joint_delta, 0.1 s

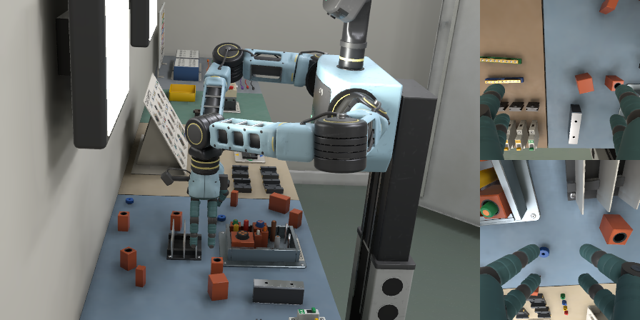R joints 94 17 -118 102 -91 83 -90, 388 -97 992, -4 -34 -94, 99 -10 -1, 41, tips 19 -29 131, 19 28 131, -19 29 131, -19 -30 131. L joints 119 71 -123 119 -85 81 -45, 410 295 1101, 0 0 -100, 0 -100 0, 112, tips 19 66 131, 19 -66 131, -19 -66 131, -19 66 131. Torso joints 842. Base. Camera 436 1490 1722, -8 -93 -36, -100 6 6

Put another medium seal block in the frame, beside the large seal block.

R483463490328514533391501t500500500i500501500m500501500r500501500 B500500500
